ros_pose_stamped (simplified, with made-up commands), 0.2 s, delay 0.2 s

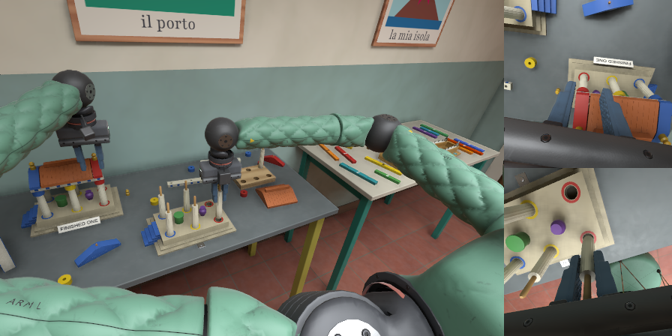R 599 316 124, 0 0 -100, 17 -98 0, 17. L 666 660 212, 0 0 -100, -17 98 0, 32. Camera -58 411 651, 82 -23 -53, -21 -97 9
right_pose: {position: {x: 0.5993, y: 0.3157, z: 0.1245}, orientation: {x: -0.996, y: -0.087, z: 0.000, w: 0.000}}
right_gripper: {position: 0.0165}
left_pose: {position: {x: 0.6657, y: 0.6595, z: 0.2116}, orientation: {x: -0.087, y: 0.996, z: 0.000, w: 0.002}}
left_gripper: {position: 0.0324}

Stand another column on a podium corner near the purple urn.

right_pose: {position: {x: 0.5997, y: 0.3154, z: 0.1155}, orientation: {x: -0.996, y: -0.088, z: -0.002, w: 0.005}}
right_gripper: {position: 0.0000}
left_pose: {position: {x: 0.6651, y: 0.6602, z: 0.2115}, orientation: {x: -0.087, y: 0.996, z: -0.001, w: 0.002}}
